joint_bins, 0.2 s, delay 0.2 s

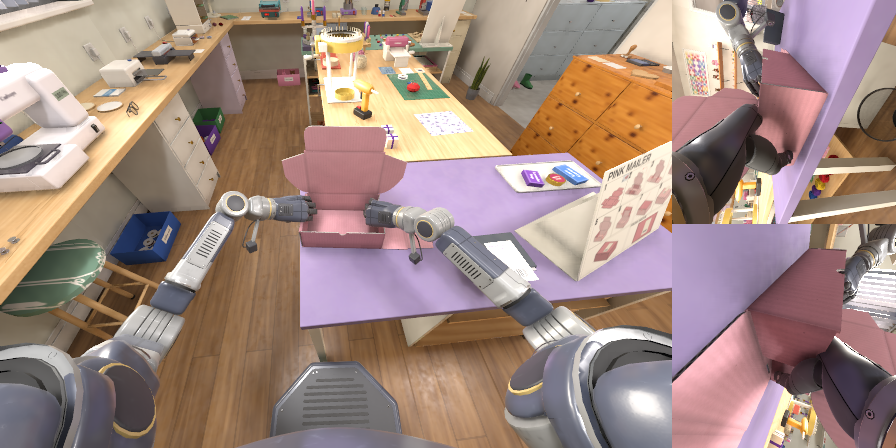R joints 58 48 -88 92 57 -35 -80, 586 -145 825, 79 -9 -60, 6 100 -7, 0, tips 16 38 124, 21 53 126, 5 50 125, -12 49 121, -27 49 109. L joints 41 42 -62 76 85 -58 -104, 581 78 827, 60 -27 -75, 19 96 -19, 6, tips 12 -34 124, 20 -54 125, 4 -55 125, -12 -56 122, -28 -58 110. Torso joints 521. Base. Head -2 51. Camera 104 -4 1376, 63 -2 -78, -3 -100 0

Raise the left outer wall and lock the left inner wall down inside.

129 128 128 129 128 128 128 0 128 128 128 128 128 128 128 128 128 128 128 128 128 128 128 129 129 127 133 124 128 136 0 128 128 128 128 128 128 128 128 128 128 128 128 128 128 128 128 128 128 128 128 128
